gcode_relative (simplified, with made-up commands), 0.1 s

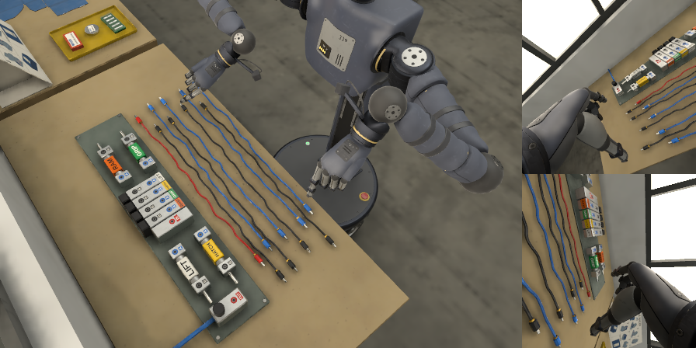R 473 -237 174, 31 -57 -76, 92 37 9, 72, tips 15 -12 123, 15 105 124, 6 44 74, -10 40 66, -21 39 60. L 461 325 338, 0 0 -100, -100 0 0, 72, tips 15 12 123, 15 -105 124, 6 -43 75, -10 -40 66, -21 -39 59. Base. Camera 906 605 1155, -35 -40 -85, -78 63 2

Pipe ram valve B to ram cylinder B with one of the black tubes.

T1 G91 G1 X-10.6 Y-9.7 Z-3.3 A-0.2 B0.8 C-3.4 S71.8
T2 G91 G1 X0.0 Y0.0 Z0.0 A0.0 B0.0 C0.0 S71.8
